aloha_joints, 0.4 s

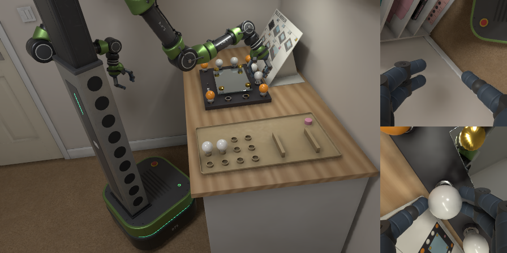R joints 8 19 80 -32 -75 -124, 611 -353 883, 0 0 -100, -47 88 0, 38, tips 0 -28 145, 12 27 146, -12 27 147. L joints -1 -51 132 0 -97 1, 164 220 842, 39 0 -92, -92 0 -39, 46, tips 0 32 145, 12 -31 147, -12 -30 147. Torso joints 692. Base. Camera -439 -1171 1594, 46 65 -61, 75 -65 -12
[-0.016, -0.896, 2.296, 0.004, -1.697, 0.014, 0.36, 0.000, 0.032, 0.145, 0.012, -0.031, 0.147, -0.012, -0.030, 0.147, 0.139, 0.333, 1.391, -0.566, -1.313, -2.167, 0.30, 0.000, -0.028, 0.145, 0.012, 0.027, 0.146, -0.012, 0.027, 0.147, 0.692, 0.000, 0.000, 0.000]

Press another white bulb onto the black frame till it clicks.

[-0.016, -0.896, 2.296, 0.004, -1.697, 0.014, 0.36, 0.000, 0.033, 0.146, 0.012, -0.031, 0.147, -0.012, -0.031, 0.146, 0.139, 0.331, 1.365, -0.571, -1.290, -2.151, 0.16, 0.000, 0.000, 0.134, 0.012, 0.006, 0.140, -0.012, 0.004, 0.138, 0.692, 0.000, 0.000, 0.000]
